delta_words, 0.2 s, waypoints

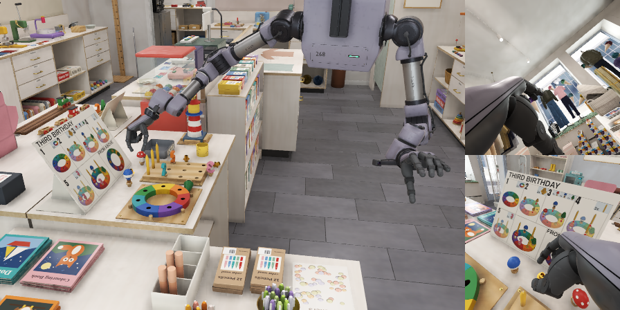R -388 657 1545, 4 91 -42, -100 4 -2, 17, tips 15 24 125, 22 69 126, 5 43 74, -11 40 66, -27 38 60. L 476 510 939, -8 45 -89, 3 89 45, 96, tips 15 12 123, 26 -105 124, 5 -106 125, -16 -106 122, -40 -102 103. Base. Camera 779, 0 41 91, 100 1 0

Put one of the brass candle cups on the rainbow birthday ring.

R left 31 down 30 away 25 tipnear 2 cw 1 tipright 1t500500500i500500500m500499500r500500500l500500500 L right 0 tipaway 0 B500500500
